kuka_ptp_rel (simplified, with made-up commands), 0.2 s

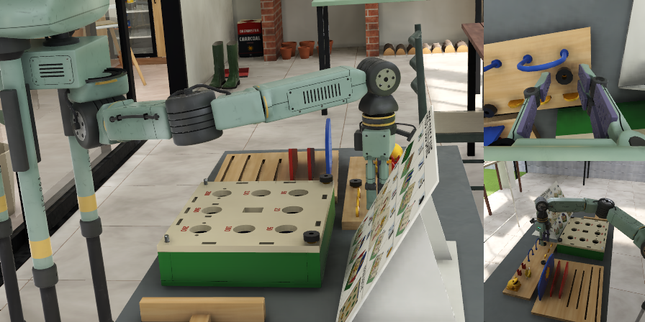R joints 46 99 -87 73 -82 95 35, 831 -96 53, 0 0 -100, -13 -99 0, 42. Torso joints 564. Base. Camera 876 -1640 611, -20 94 -29, 98 18 -7

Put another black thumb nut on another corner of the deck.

PTP_REL {A1 0.18, A2 -0.66, A3 -0.45, A4 0.46, A5 -0.47, A6 -0.68, A7 0.17}
